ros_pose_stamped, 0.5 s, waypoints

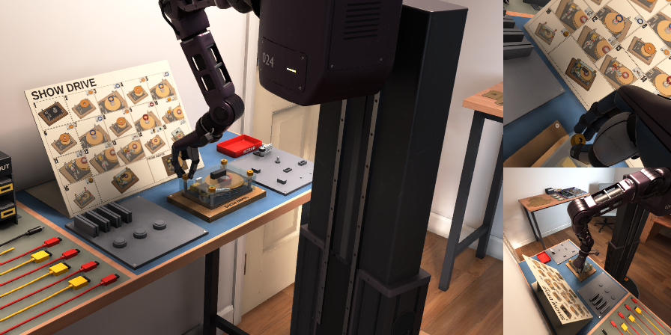R 29 -469 76, 0 0 -100, 52 -86 0, 10, tips 12 26 105, 20 49 106, 6 49 106, -9 35 48, -18 35 44. Base. Camera 719 799 754, -52 -75 -41, -83 55 6
pose: {position: {x: 0.0286, y: -0.4686, z: 0.0755}, orientation: {x: 0.964, y: 0.268, z: -0.001, w: 0.002}}
gripper: {position: 0.0104}
thumb: {thumb_x: 0.0118, thumb_y: 0.0260, thumb_z: 0.1049}
index: {index_x: 0.0202, index_y: 0.0489, index_z: 0.1058}
middle: {middle_x: 0.0058, middle_y: 0.0492, middle_z: 0.1055}
ring: {ring_x: -0.0087, ring_y: 0.0349, ring_z: 0.0485}
little: {little_x: -0.0181, little_y: 0.0346, little_z: 0.0440}
base: {forward: 0.0000, left: 0.0000, turn_left: 0.000}

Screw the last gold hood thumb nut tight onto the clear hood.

pose: {position: {x: 0.0309, y: -0.4688, z: 0.0755}, orientation: {x: 0.814, y: 0.580, z: 0.000, w: 0.002}}
gripper: {position: 0.0238}
thumb: {thumb_x: 0.0125, thumb_y: 0.0198, thumb_z: 0.1042}
index: {index_x: 0.0200, index_y: 0.0562, index_z: 0.1056}
middle: {middle_x: 0.0058, middle_y: 0.0566, middle_z: 0.1053}
ring: {ring_x: -0.0087, ring_y: 0.0344, ring_z: 0.0515}
little: {little_x: -0.0181, little_y: 0.0346, little_z: 0.0466}
